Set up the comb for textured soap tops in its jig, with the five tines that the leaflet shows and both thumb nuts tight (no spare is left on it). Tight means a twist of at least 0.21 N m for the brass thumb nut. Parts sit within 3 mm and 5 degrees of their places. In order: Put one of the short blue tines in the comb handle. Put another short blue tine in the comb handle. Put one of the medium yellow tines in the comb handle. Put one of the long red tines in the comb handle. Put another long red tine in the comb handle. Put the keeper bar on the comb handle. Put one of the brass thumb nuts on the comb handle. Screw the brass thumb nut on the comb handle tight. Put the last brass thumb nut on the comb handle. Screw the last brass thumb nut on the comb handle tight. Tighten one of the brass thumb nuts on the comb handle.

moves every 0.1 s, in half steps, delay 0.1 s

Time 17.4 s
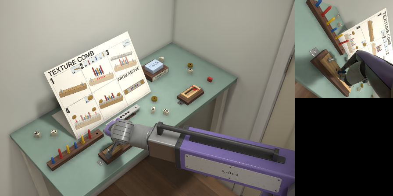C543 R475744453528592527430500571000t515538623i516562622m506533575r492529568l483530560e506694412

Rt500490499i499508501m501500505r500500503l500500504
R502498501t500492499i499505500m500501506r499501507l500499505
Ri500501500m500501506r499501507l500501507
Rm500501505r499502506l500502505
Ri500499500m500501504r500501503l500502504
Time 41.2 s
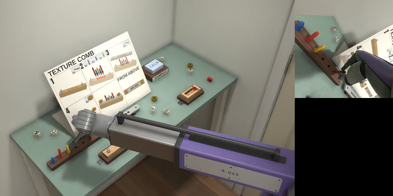C543 R444742461528592527429500571000t515539623i516561622m506537587r492531578l482532570e476692421

Rt501505497i500501500m500498496r500499496l501500497
Rt500507497i500497499l501499496
Rm500498496r500499496l501499496
Rm500498496r500499496l501500497
Rm500498496r500499496l501500497
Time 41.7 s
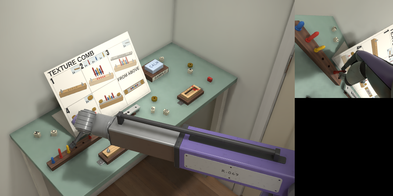C543 R444742461528592527429500571000t515541622i516562622m506536584r492530573l483531565e476692421

Rt500506498m500498496r500499496
Rm500498496
R502490501t500507498m501498496r500500497l501500499
R502478501i500496499m501499496
R502464501m500499496r500500497l501500499
R502454499m500499496
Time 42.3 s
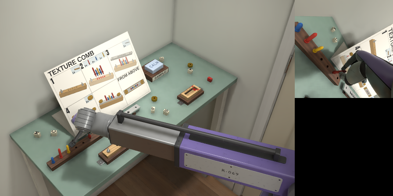C543 R444738461528592527429500571000t516542622i516562622m506535581r492529569l483531562e476689421

R504440499m500499496
R510424497i500495499m500499496r499500498
R529426490i501495499l501500500
R557444479i501494499m500498497r500500497
R583468470l501500500
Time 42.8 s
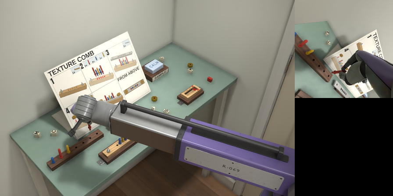C543 R451723459527592528429500571000t515542622i516562622m506534577r492529568l483531561e481676419

R600486464499502498500
R598500464t501507498m501499497l501500500
R586510467
R564526475
R540542486
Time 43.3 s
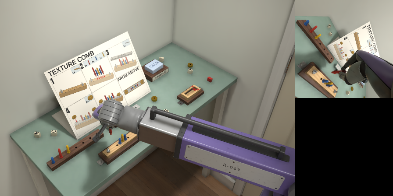C543 R470724451528592527430500571000t516542622i516562622m507534576r492529567l483531560e502677411

R519550493
R508548498
R504534499
R502518501
R502504501
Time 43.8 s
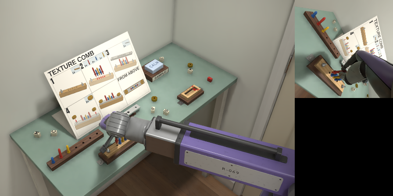C543 R472734450528592527430501571000t516542622i516562622m507534575r492529567l483531560e504685410

hold
hold
R502502499
R503504497
R503506497
R504504499
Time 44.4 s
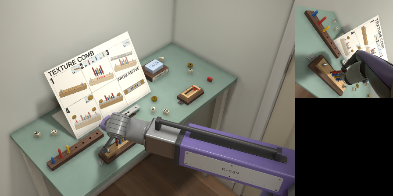C543 R473735450528592527430501571000t516542622i516562622m507534575r492529567l483531560e504686410

R502506501
R502508501
hold
R502502499
hold
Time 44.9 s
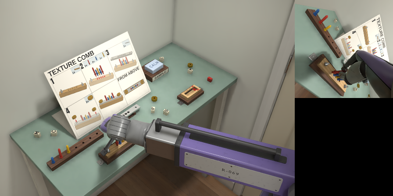C543 R473737450528592527430501571000t516542622i516562622m507534575r492529567l483531560e504687410

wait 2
R502504501
R502508501
R502512501
R502512499
hold
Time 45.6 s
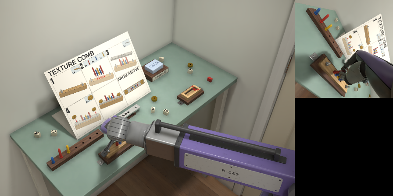C543 R473739450528592527430501571000t516542622i516562622m507534575r492529567l483531560e504689410

hold
hold
Rt500504499i500497500m500499499r500500499
Rt499500500i500499500m500500501r500500501l501500500
Rt500499500i500501500m500500499r499500500l499500500
Rm500500499r500500499l499500500
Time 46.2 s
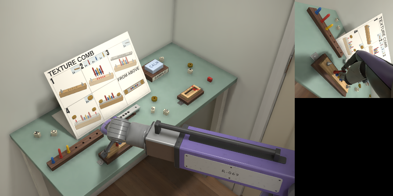C543 R473739450528592527430501571000t515541623i516562622m507534576r493529568l483531560e504689410

Rt500499499i500501500m500500499r500500499l501500500
Rt500499500i500502500l501500500
Rt500496500i500504500
Rt500494500i500505500m500500503r500500503l500500502
Rt500492500i500505501m500501503r499501507l500501506
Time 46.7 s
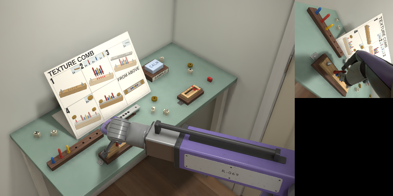C543 R473739450528592527430501571000t515538622i516565622m507534575r493529567l483530560e504690410

Rt499492500i499503501m500500507l500501504
R502486501m500501506r499502506
R501464502t500497500m500501505r500501503l500501502
R487452497i500498500m499502504r500501503l500501506
R463454491m499501503
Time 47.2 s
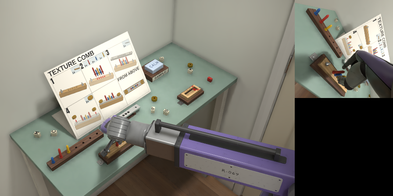C543 R472734450528592527430501571008t515529622i515569623m506536584r492531576l482532567e503685410

R429468483i500497500l500501504
R403484478m500500501
R386496474501500502500
R381500473l500500501
R381498471501498502500
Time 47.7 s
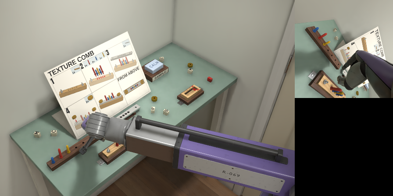C543 R448730444528592527430500571007t515529622i515566623m506536586r492531578l482532570e480682406

R383498473
R390500475
R403504478
R428516484
R458534490
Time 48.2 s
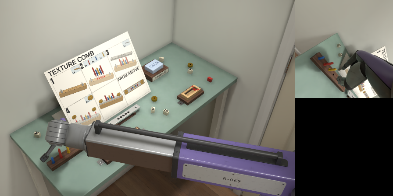C543 R424731439528592527430500571007t515529622i515566623m506536586r492531578l482532570e456683402

R482546494
R498548499
R502536499
R502518501
hold
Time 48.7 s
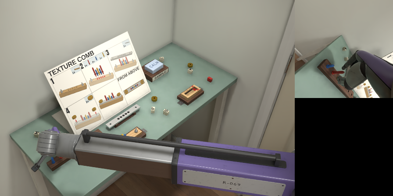C543 R420741438528592528429500571007t515529622i515566623m506536586r492531578l482532570e453692401

hold
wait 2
Rt500502500i500498500
Rt500506500i501495499
Ri501495499
Rt500505500i500498500
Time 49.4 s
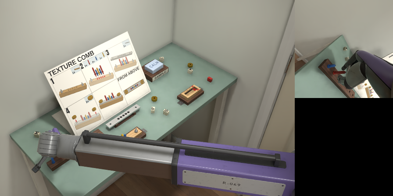C543 R420742438528592528429500571000t515534622i516561622m506536586r492531578l482532570e453692402

Rt500504500i500503501
Rt500504500i500502501
Rt500505500i500498500
Rt500505500i500496499
Rt500505499i501495499
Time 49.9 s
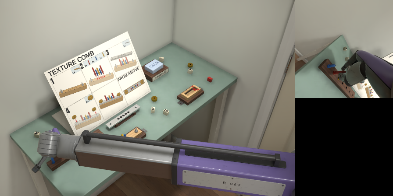C543 R420742438528592528429500571000t515539623i516561622m506536587r492531578l482532570e453692402

Rt500503499i500499500
Rt500505498i500498500m500499499r500500499l500500499
Ri500497499m500498496r500499496l501499497
Rt500506498i501495499l501499496
Rm501498496r500499496l501499496
